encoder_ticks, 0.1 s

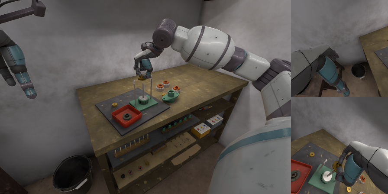R joints 0 86 54 117 70 -77 40, 633 -558 181, 3 0 -100, 96 -27 3, 3, tips 23 39 133, 29 69 135, 9 56 78. L joints 141 20 -80 103 70 -96 81, 721 -109 283, 0 0 -100, -100 0 0, 119, tips 22 14 152, 30 -130 154, 6 -130 154. Torso joints 277. Camera 233 -71 448, 52 -67 -53, -79 -61 0
2049,3022,2660,3382,2848,1172,2503,3,23,39,133,29,69,135,9,56,78,3657,2274,1135,3223,2850,951,2965,119,22,14,152,30,-130,154,6,-130,154,277

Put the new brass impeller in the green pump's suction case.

1994,3012,2695,3392,2839,1179,2508,0,28,58,124,31,51,123,9,56,78,3657,2274,1134,3223,2849,951,2965,119,22,14,152,30,-130,154,6,-130,154,278
